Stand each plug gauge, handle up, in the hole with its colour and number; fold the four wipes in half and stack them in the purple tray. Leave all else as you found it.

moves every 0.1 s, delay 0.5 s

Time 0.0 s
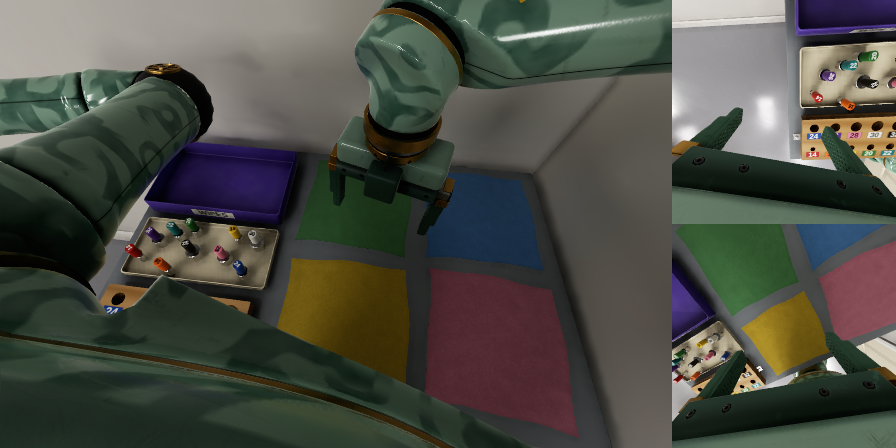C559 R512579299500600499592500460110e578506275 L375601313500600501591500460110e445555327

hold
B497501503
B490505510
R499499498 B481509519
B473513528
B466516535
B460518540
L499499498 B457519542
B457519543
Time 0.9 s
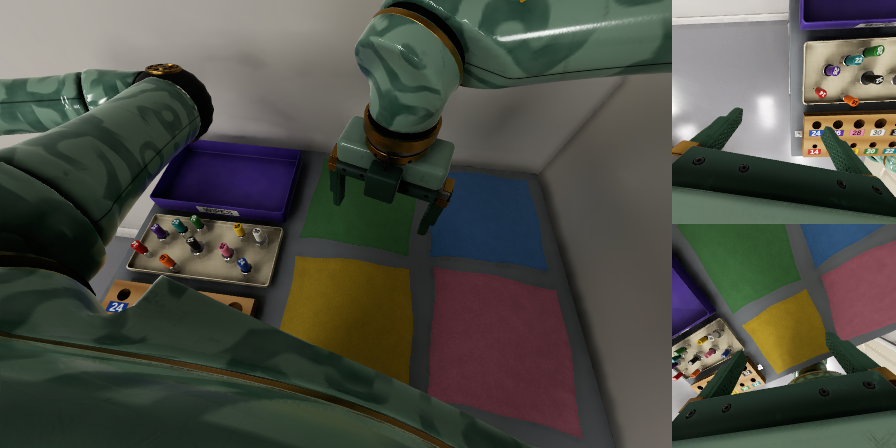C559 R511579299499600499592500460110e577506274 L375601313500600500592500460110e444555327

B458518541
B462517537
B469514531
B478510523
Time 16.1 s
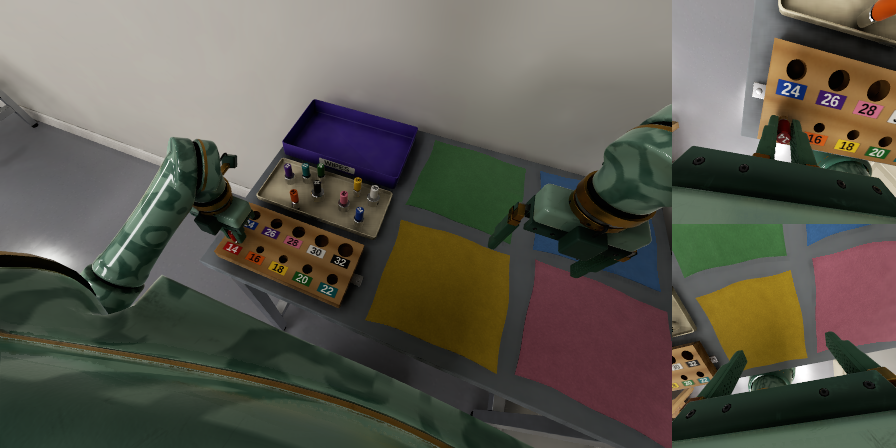C559 R573598292500600500591500460110e619514243 L445629320500600500592500460022e405600264

L500495499
L500490500
L501484501
L504480504
L512483511
L521490519
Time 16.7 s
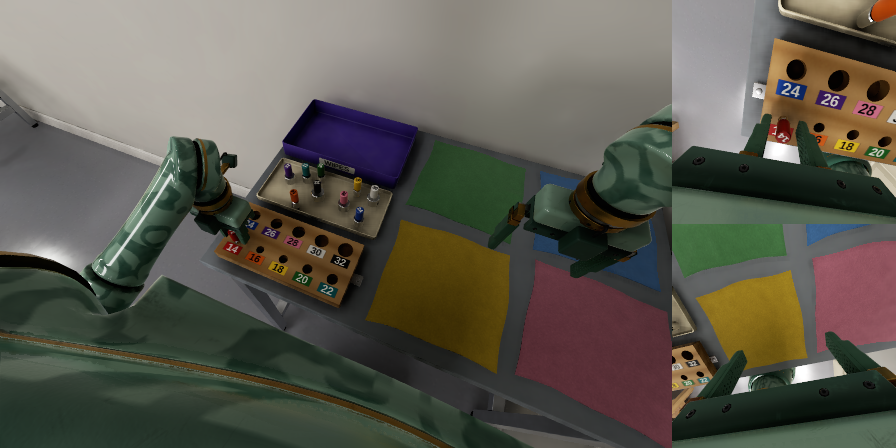C559 R573598292500600500591500460110e619514244 L445629320500600500592500460035e405599265

L526496524
L527499525
L527500525
L527499524e524498525
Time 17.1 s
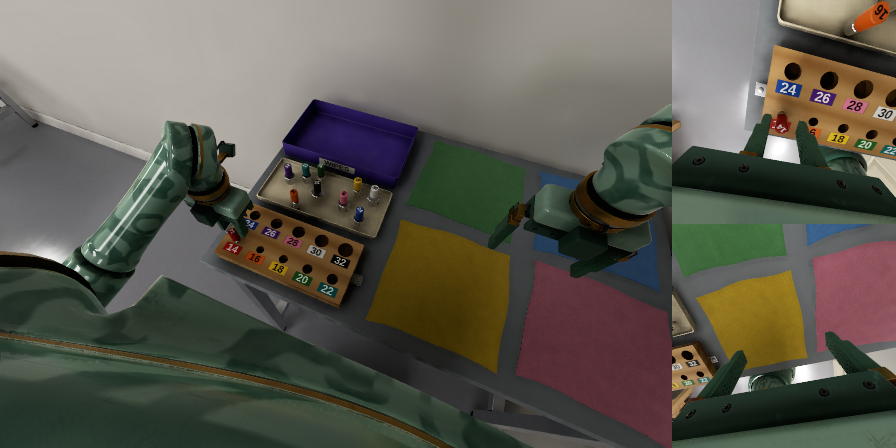C559 R573598292500600500591500460110e619514244 L447622322500600500592500460035e402595273

L527499524e525497524
L527501525
L526506523
L523511520
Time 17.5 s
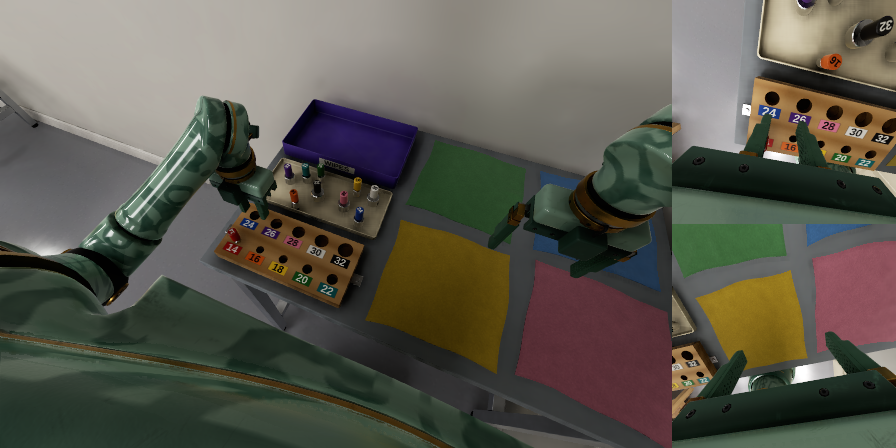C559 R573598292500600500591499460110e619514244 L459621333500600500592500460035e410595287

L515518513
L508521506
L503518501
L500511500
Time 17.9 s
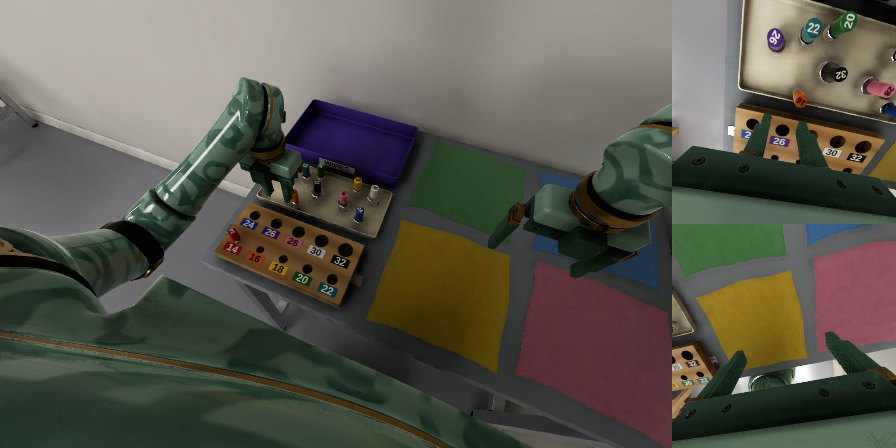C559 R573598292500600500591499460110e618514243 L470622343500600500592500460035e422594295

L500506500
L500503500
L500502499
hold
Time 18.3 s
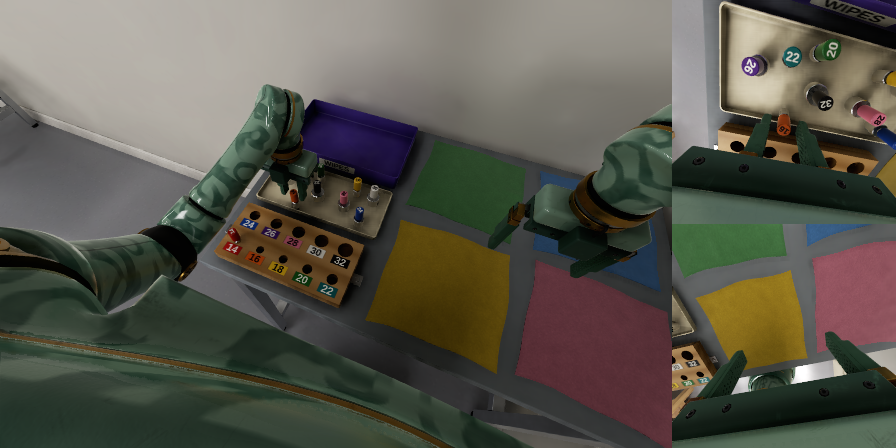C559 R573598292500600500591500460110e618514243 L474629347500600500592500460035e432598293

hold
hold
L500500500500500500497
hold
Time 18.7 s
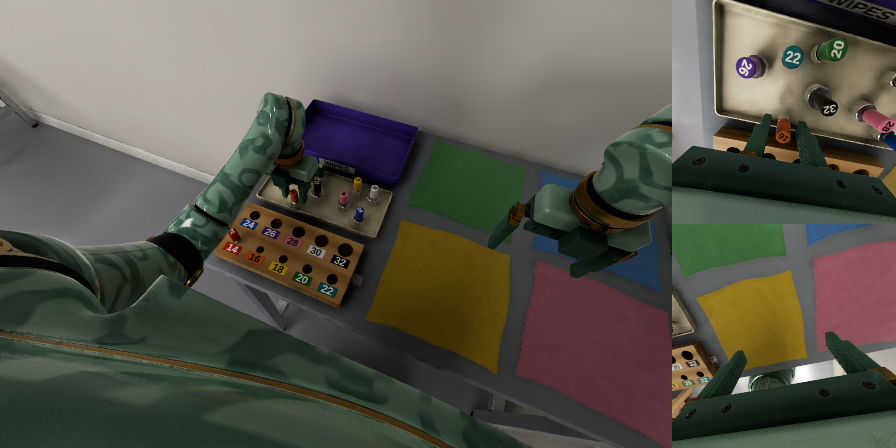C559 R573598292500600500591500460110e619514243 L474631347500600500592500460035e433599291

L500500500500500500497
hold
L500499499500500500497
hold
L499500500500500500497
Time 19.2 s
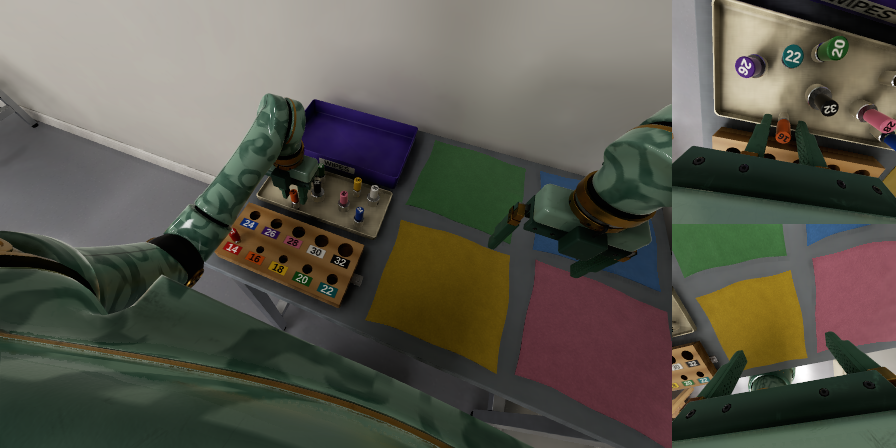C559 R573598292500600500591500460110e619514243 L474631347500600500592500460032e433599291

L499500500
L500500499500500500497
hold
L500499500500500500497
